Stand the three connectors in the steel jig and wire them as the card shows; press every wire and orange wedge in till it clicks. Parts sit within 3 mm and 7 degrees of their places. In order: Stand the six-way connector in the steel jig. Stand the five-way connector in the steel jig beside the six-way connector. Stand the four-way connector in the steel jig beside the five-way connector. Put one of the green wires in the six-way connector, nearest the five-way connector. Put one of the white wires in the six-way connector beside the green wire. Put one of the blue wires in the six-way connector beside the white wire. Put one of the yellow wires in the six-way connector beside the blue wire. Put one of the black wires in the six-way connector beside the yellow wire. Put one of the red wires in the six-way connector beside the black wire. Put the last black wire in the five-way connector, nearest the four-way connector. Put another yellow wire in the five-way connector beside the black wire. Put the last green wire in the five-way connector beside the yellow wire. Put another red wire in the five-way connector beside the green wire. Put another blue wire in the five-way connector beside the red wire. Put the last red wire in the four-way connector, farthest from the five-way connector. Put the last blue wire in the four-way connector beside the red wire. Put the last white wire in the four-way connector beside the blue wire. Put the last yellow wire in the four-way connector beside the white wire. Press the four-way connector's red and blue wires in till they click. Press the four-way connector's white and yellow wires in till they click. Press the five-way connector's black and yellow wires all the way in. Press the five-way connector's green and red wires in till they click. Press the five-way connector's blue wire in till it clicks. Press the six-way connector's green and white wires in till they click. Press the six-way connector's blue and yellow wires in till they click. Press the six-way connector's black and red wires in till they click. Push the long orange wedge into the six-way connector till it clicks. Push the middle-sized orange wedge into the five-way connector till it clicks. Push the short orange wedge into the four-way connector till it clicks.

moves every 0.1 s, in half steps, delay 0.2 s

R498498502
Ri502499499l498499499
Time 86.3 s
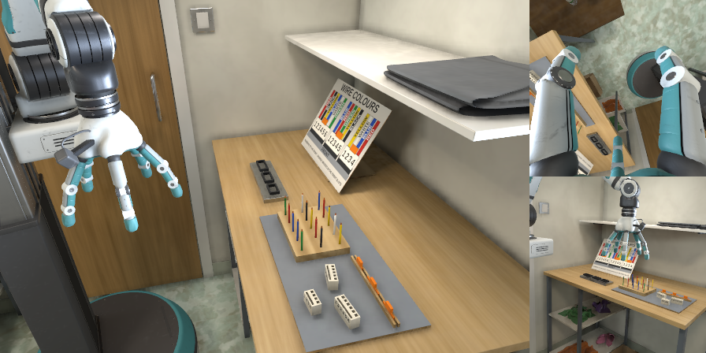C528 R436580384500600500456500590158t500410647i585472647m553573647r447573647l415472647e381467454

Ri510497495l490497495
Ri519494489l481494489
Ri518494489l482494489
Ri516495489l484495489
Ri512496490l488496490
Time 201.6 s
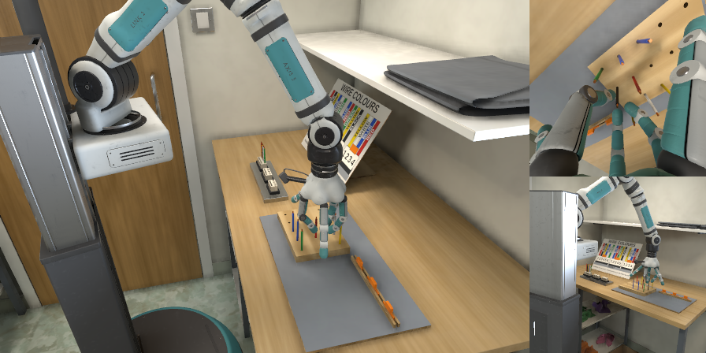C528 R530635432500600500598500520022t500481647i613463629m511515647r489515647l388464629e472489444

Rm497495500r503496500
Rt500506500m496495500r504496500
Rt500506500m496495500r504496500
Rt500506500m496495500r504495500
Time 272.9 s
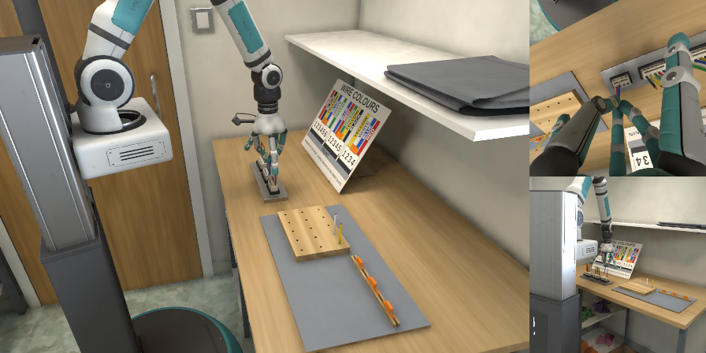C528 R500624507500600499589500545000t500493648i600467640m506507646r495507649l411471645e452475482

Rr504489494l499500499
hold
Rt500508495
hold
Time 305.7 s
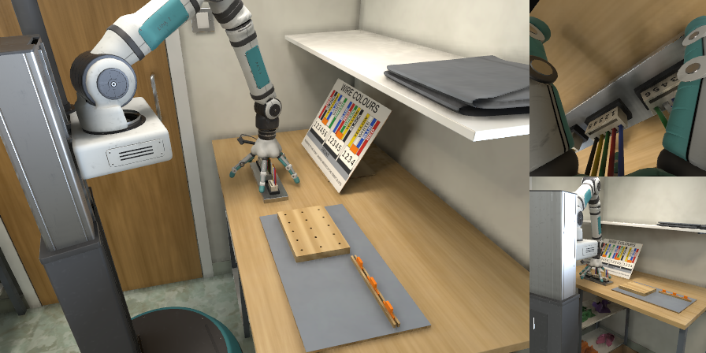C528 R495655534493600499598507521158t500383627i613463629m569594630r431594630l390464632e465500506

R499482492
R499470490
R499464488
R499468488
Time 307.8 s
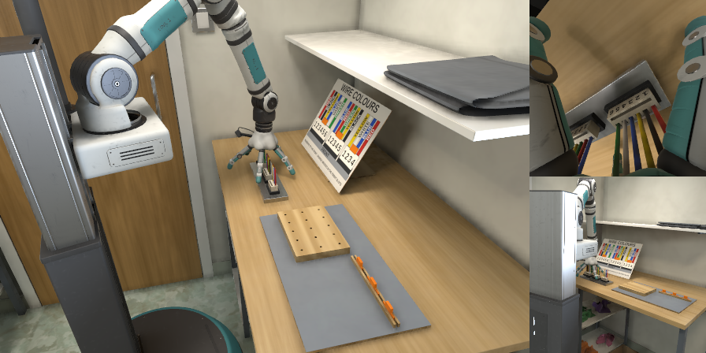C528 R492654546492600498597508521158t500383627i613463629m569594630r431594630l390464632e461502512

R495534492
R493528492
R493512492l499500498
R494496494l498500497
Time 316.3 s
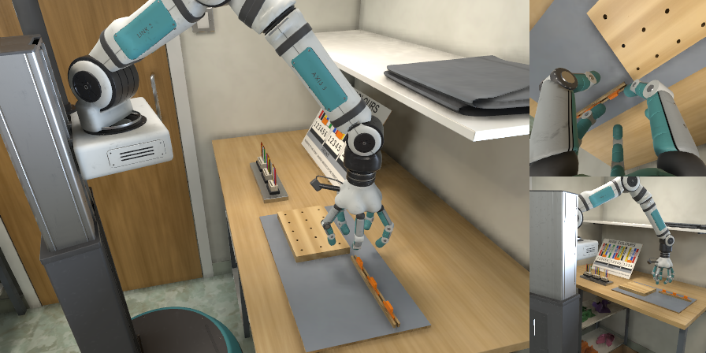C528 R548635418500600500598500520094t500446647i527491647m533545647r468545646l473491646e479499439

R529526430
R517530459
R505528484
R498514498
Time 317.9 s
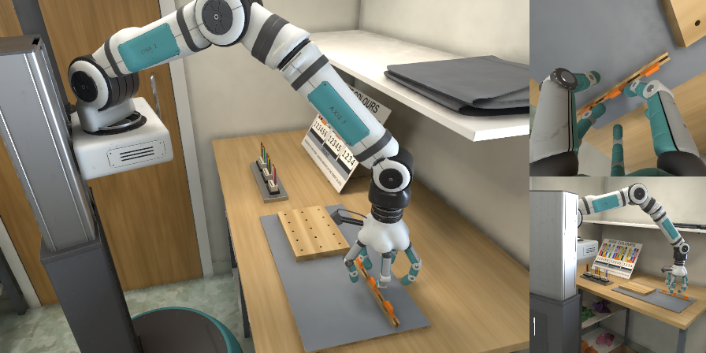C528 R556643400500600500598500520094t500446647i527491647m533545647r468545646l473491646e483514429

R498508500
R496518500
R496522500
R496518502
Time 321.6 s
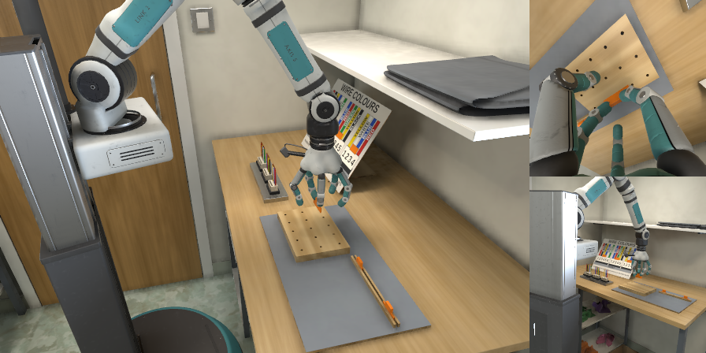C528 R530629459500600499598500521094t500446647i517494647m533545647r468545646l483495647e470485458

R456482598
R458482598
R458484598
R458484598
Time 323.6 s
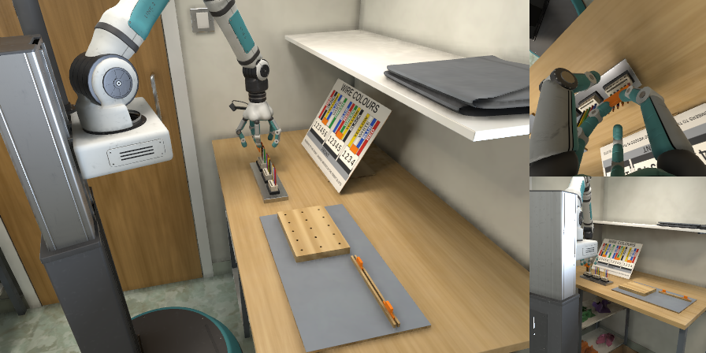C528 R491631552500600499598500522094t500446647i517494647m533545647r468545646l483495647e449485506

hold
hold
hold
hold
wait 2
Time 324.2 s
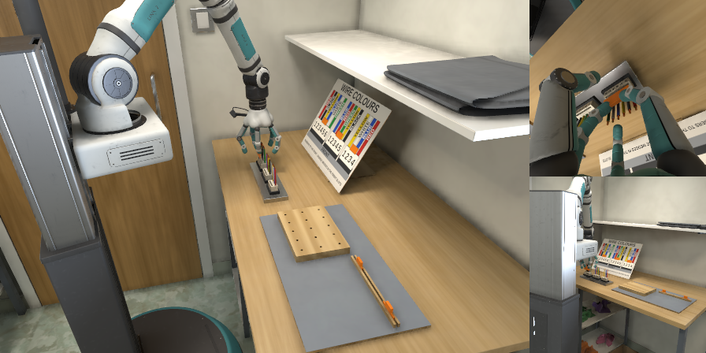C528 R491635552500600500598500522094t500446647i517494647m533545647r468545646l483495647e451489508

R500498496
hold
R500498496
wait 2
R500504496502500496500
R502510496504502494500
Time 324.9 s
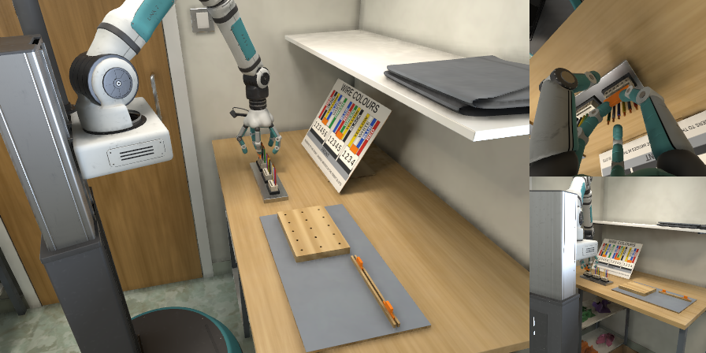C528 R491635551500600500598500522094t500446647i517494647m533545647r468545646l483495647e452488508

R502514496504502494500
R502514496504500494500
R500512498502500496500
R500508498
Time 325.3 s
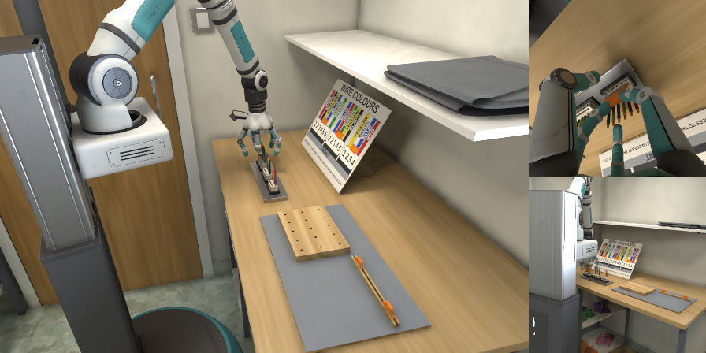C528 R491637551504600502598496521094t500446647i517494647m533545647r468545646l483495647e452489508

R500506498
R500506496
R500506496
R500506498
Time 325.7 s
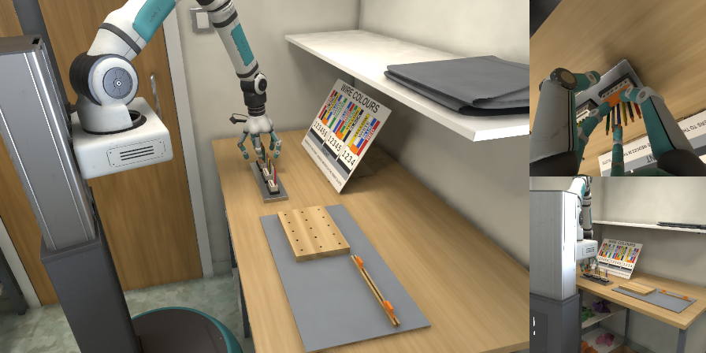C528 R491640551505600502598494521094t500446647i517494647m533545647r468545646l483495647e452490509

R498504498
hold
hold
hold
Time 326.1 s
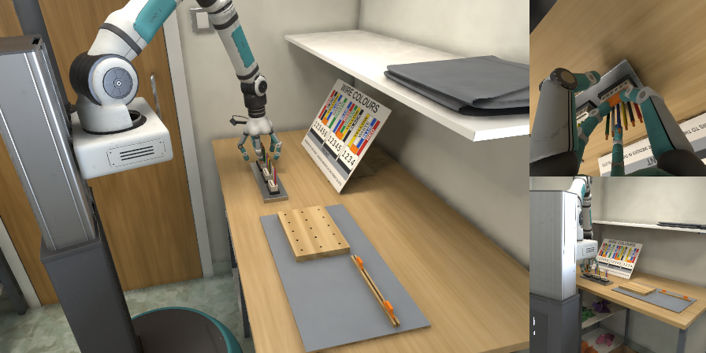C528 R492641551505600502598494521094t500446647i517494647m533545647r468545646l483495647e453491510

R500504496
R500510496
R500516498
R500516498
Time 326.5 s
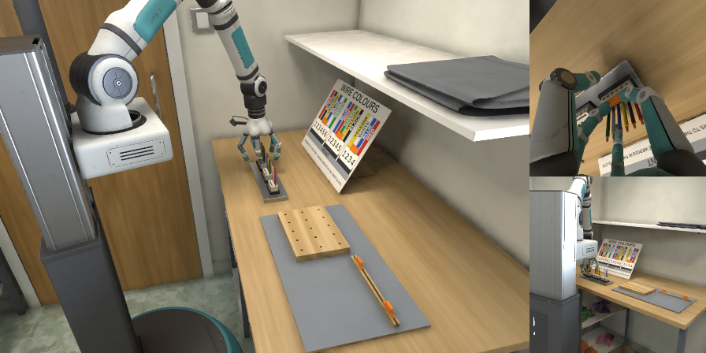C528 R491642551505600502598494521094t500446647i517494647m533545647r468545646l483495647e453492510

R500520498i495500498l505500498
R500528498
R500530498
R500534496
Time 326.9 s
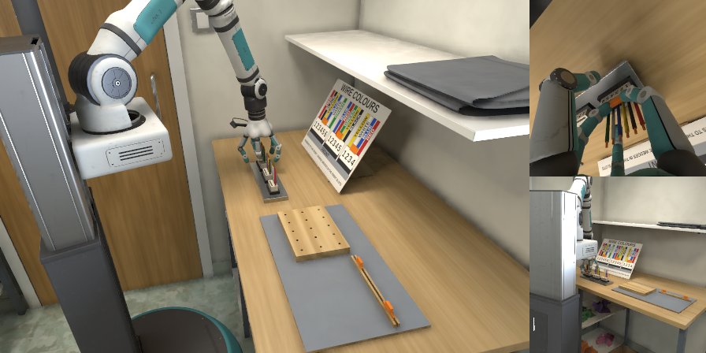C528 R492643551505600502598494521094t500446647i517494646m533545647r468545646l484495646e454493511

hold
R500530496i497500500
R500518498
R500504498
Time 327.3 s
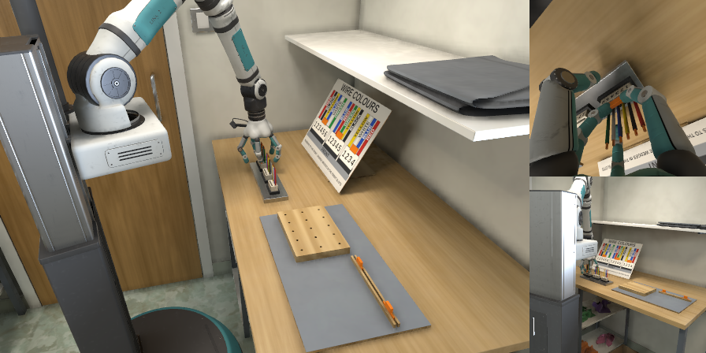C528 R491644551505600503598494521094t500446647i517495645m533545647r468545646l483496645e454494511

R502496498
R500492498
R500492496i496501499
Rl505501498
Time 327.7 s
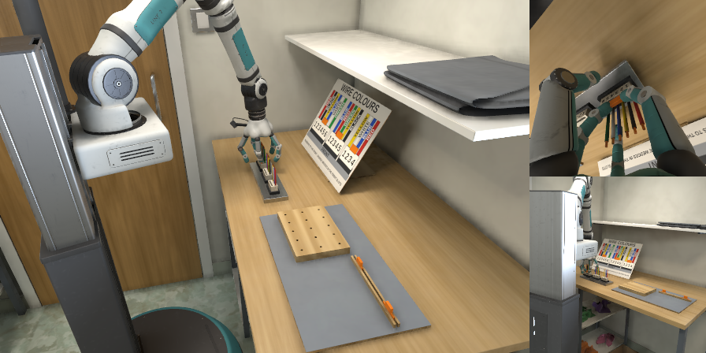C528 R492643551505600502598495521094t500446647i518494647m533545647r468545646l484495647e454493511

Ri495501498l504501499
Ri495500498
hold
hold
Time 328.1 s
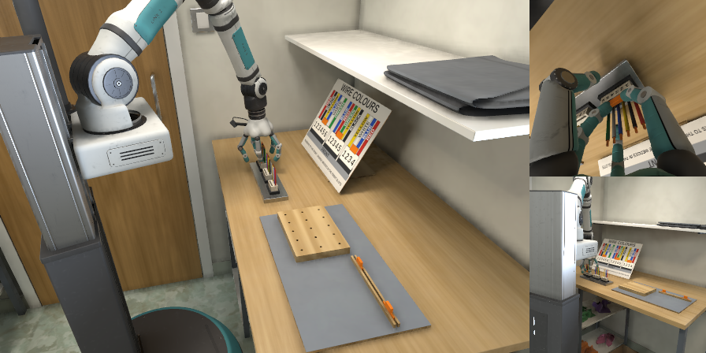C528 R492643551505600502598494521094t500446647i519495647m533545647r468545646l484495647e454492510

R498500498
Rl504500499
R500500498i496500499
hold
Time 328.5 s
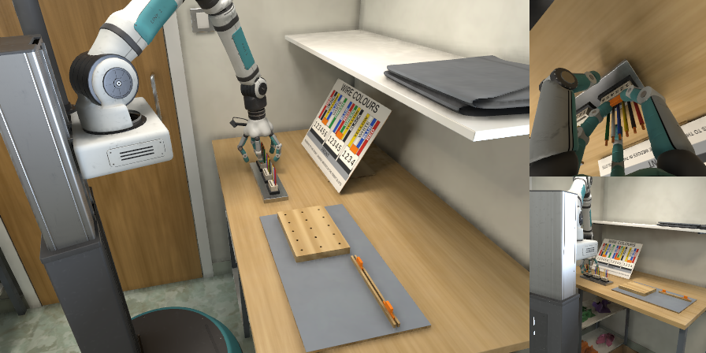C528 R491643551505600502598494521094t500446647i518495647m533545647r468545646l484495647e453492510

hold
Rl503500499
Ri507498500l491497500
Ri509497499
Rl491497500
Ri506498500l491497500
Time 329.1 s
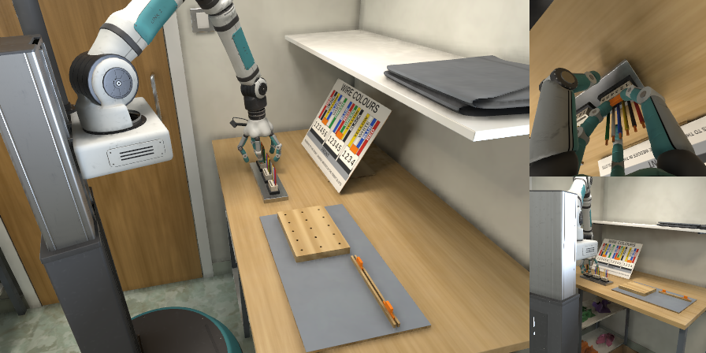C528 R492643551505600502598494521094t500446647i519494648m533545647r468545646l483494648e454492510

Ri501500501l496499500
Ri499500501
Ri498501501l500500501
Ri498500500
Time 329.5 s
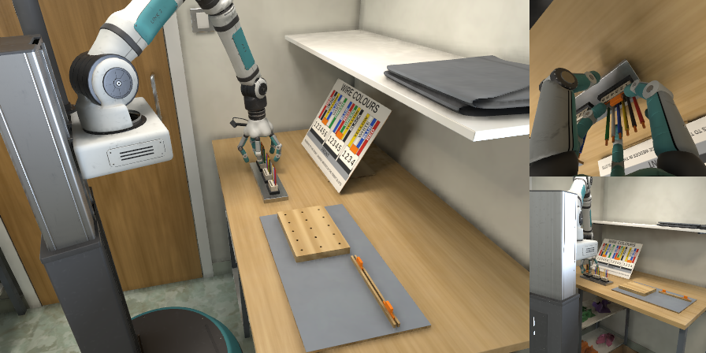C528 R492643551505600502598494521094t500446647i528491647m533545647r468545646l474491647e454493510

Ri497501499l501500500
hold
Ri499500499l501501499
Rl501501499
Ri501500500
R498496498
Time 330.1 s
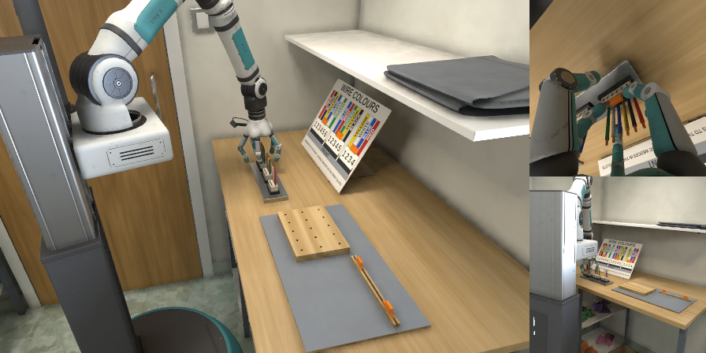C528 R492643551505600502598494521094t500446647i524492647m533545647r468545646l474491648e454493510

R496484498l502501499
R494472496l501500500
R496464496i502499500l499500500
R498460496l498499500
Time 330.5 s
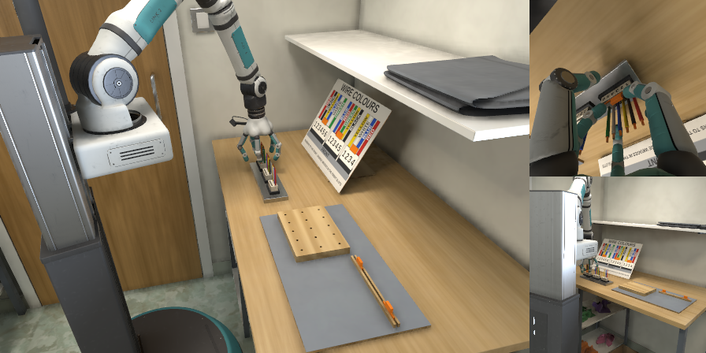C528 R491641551505600502598494521094t500446647i525492647m533545647r468545646l475492647e453492510

R500442498
R501426492
R510434469
R522456444
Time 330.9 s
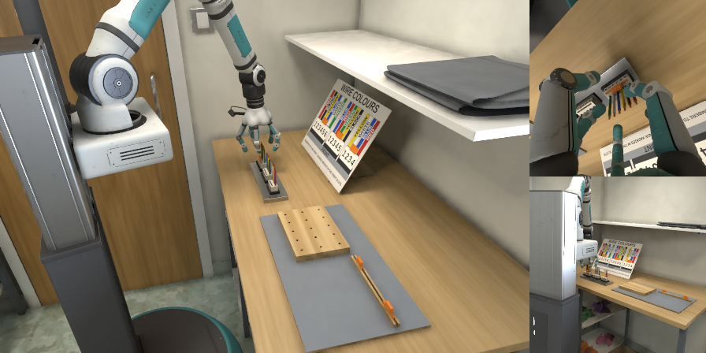C528 R491630551505600502598494521094t500446647i527491647m533545647r468545646l473491647e449486506

R532482421
R537500407
R540508399
R540508397
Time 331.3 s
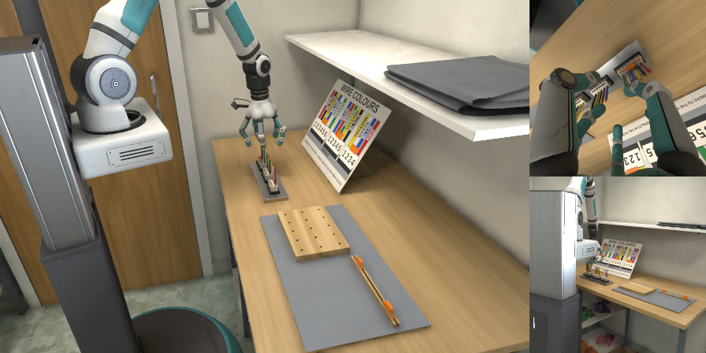C528 R496623538505600503598494521094t500446647i527491647m533545647r468545646l473491647e448478497

R540508395498500502500
R540506397
R540508397
R540508397498500500500
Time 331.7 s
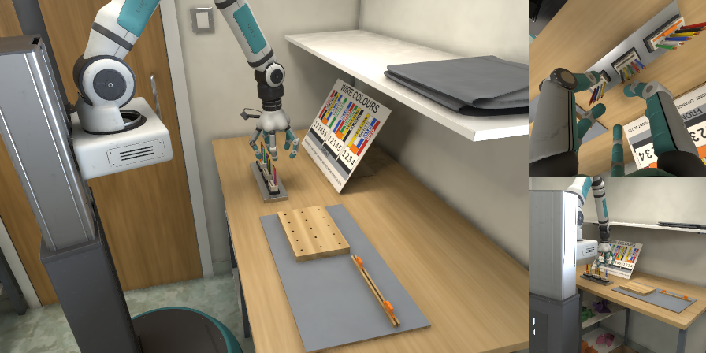C528 R505625516504600502598496521094t500446647i527491647m533545647r468545646l473491647e453477487

R540508395
R542508394
R542508396498502500500
R540508397498502502500
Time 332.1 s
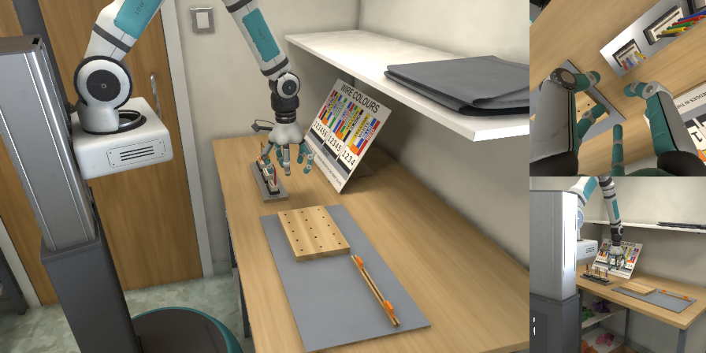C528 R514627494503600502598496521094t500446647i527491647m533545647r468545646l473491647e459478477

R540508397498500502500
R540508397
R540506399498500500500
R540508399
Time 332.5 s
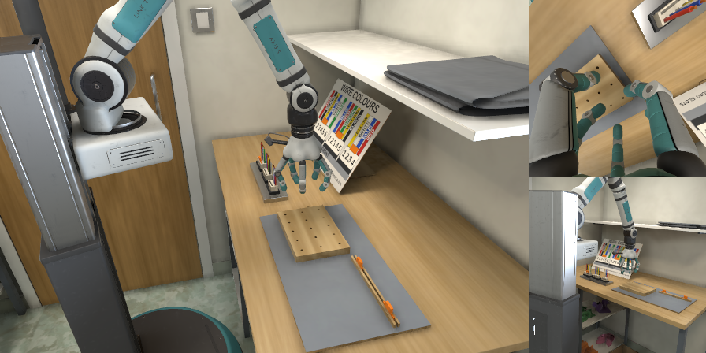C528 R523629472502600502598498521094t500446647i527491647m533545647r468545646l473491647e465481466

R542508398498500500500
R540508397
R540508397498500500500
R540508399
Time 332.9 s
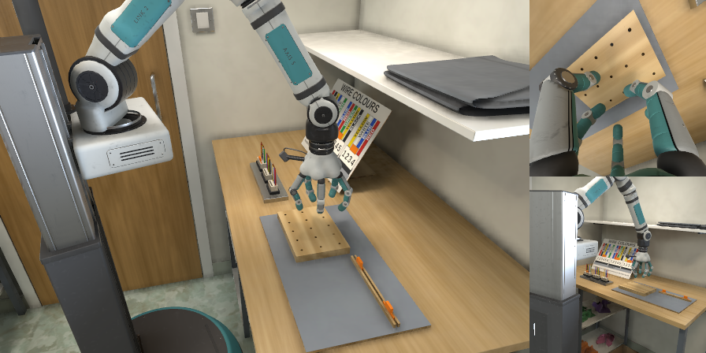C528 R532631450501600501598499521094t500446647i527491647m533545647r468545646l473491647e470486455

R540506399498500500500
R540506399
R540508399498500500500
R538508399
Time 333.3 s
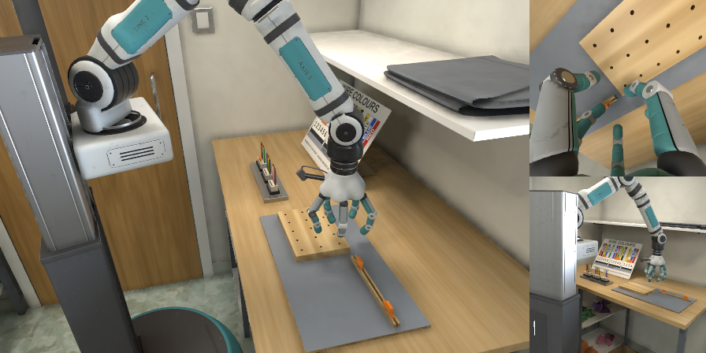C528 R541633428500600501598499521094t500446647i527491647m533545647r468545646l473491647e475493444

R538508399
R538508399
R540508399
R538508403
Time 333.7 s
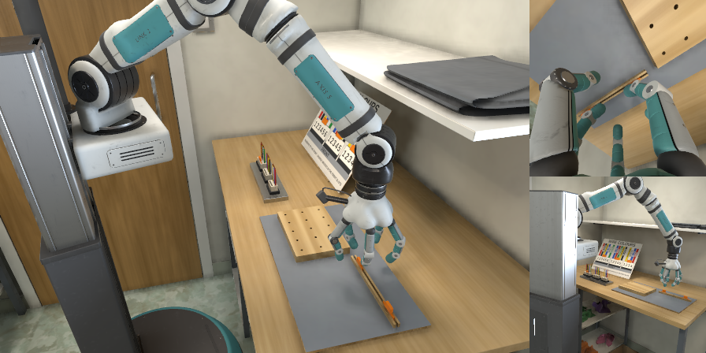C528 R550635406500600501598500521094t500446647i527491647m533545647r468545646l473491647e479502433

R532518417
R523528436
R513530465
R505524488
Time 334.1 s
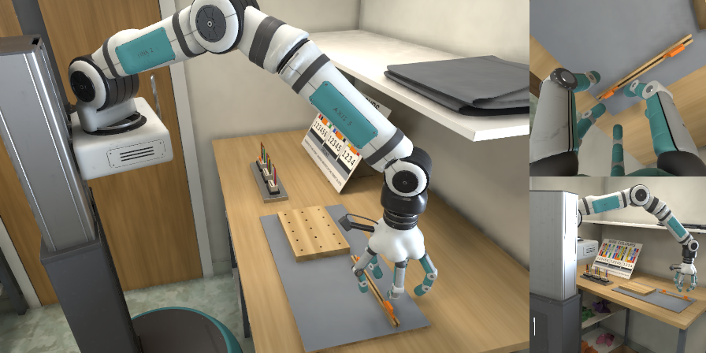C528 R558639386500600501598500521094t500446647i527491647m533545647r468545646l473491647e482516423

R500512500
hold
hold
hold
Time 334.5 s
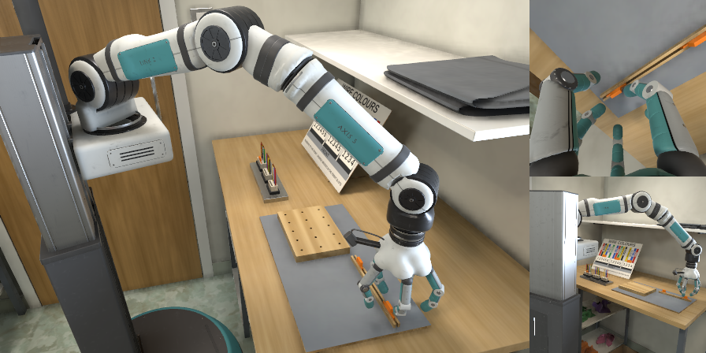C528 R560644383500600500598500521094t500446647i527491647m533545647r468545646l473491647e484524420

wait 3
R496498502
hold
R496496502
hold
hold
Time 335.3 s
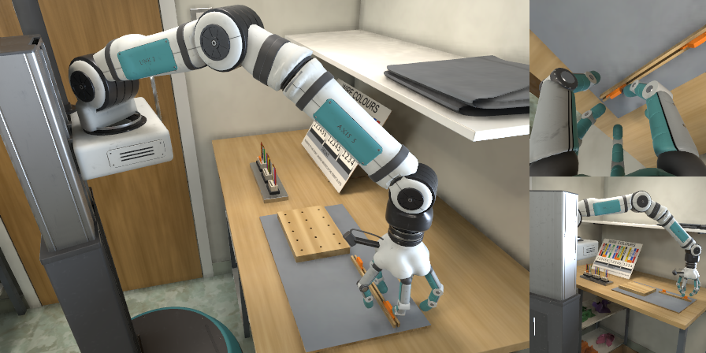C528 R559644383500600500598500521094t500446647i527491647m533545647r468545646l473491647e484523421

R498508500
R498518500
R496522500
R498518500498502500500
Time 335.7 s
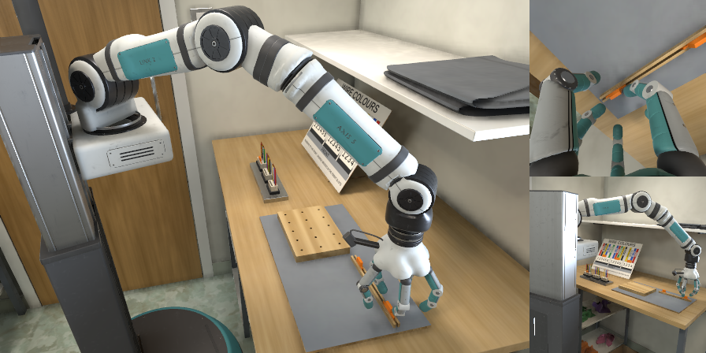C528 R559645383500600500598500521094t500446647i527491647m533545647r468545646l473491647e484524421

R498512500
R498502502500500500500
hold
R498496500
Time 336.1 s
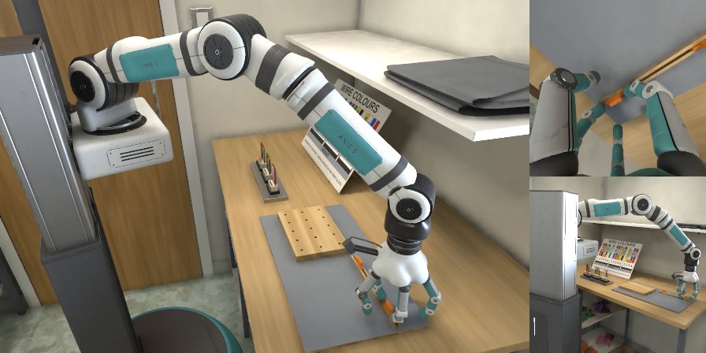C528 R559649383500600499598500520094t500446647i527491647m533545647r468545646l473491647e484527420

Ri496501501l503501501
hold
hold
Ri496501500l503501500
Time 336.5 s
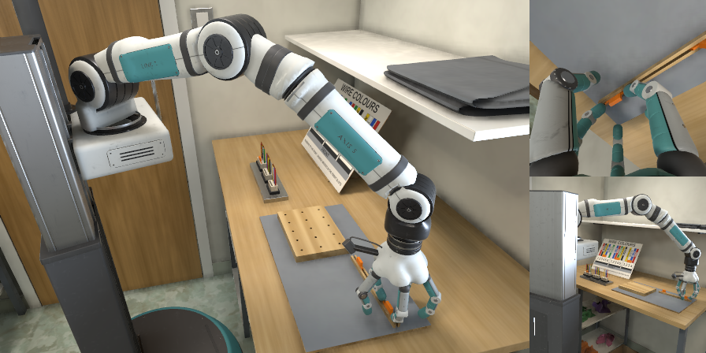C528 R559649383500600500598500520094t500446647i526492648m533545647r468545646l474491647e484527420

Ri496501500l503501500
Ri496501500l503501501
hold
Ri495502499l503501500
Rl505502500
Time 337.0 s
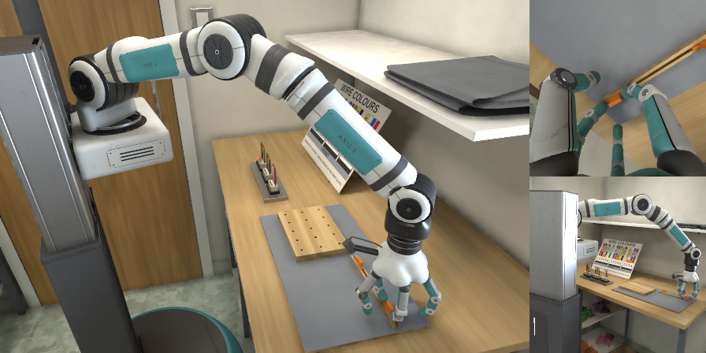C528 R559648383500600500598500520094t500446647i523493649m533545647r468545646l476492649e484527420

Ri495502498l505502499
hold
Ri494502498
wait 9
R498498502
hold
hold
hold
hold
hold
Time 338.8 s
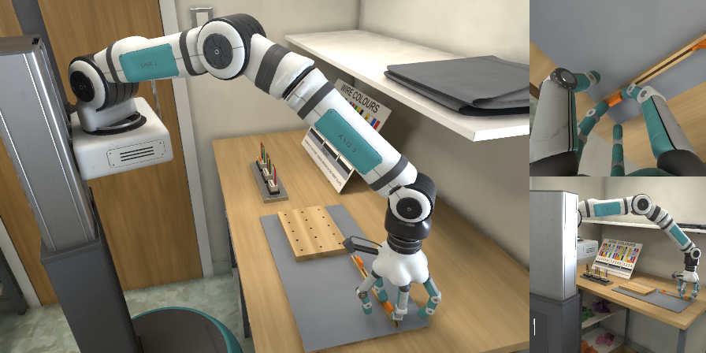C528 R559648383500600500598500520094t500446647i522493650m533545647r468545646l477493650e484527420

R498498500
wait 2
R498482500
R496464504
R491440519
R481428538
R469438565
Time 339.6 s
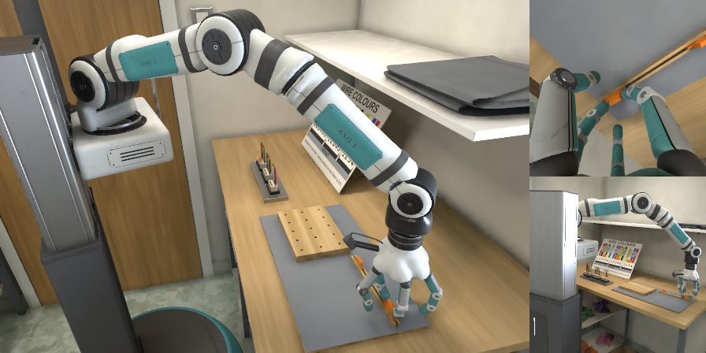C528 R559645383500600500598500520094t500446647i519494649m533545647r468545646l479494649e484524421

R459464590
R454482602
R454486602
R452486602
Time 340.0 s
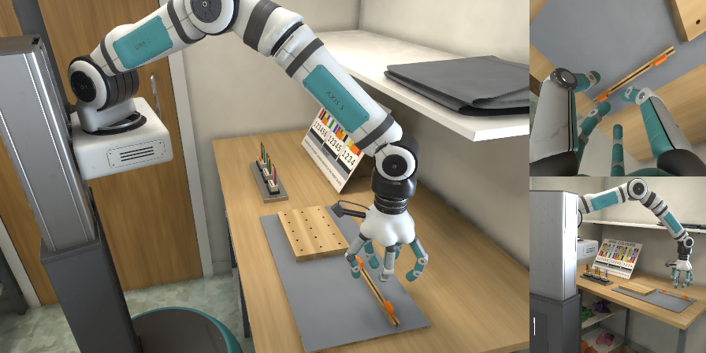C528 R554633396500600499598500520094t500446647i517495648m533545647r468545646l481494649e480507428

R452486602
R454486602
R454488602
R454488602
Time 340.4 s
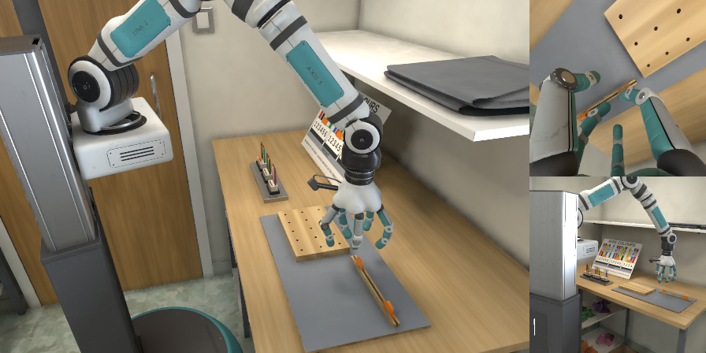C528 R544631418500600499598500520094t500446647i517495648m533545647r468545646l481494649e475495439

R452486602
R454486602
R454488602
R454488602
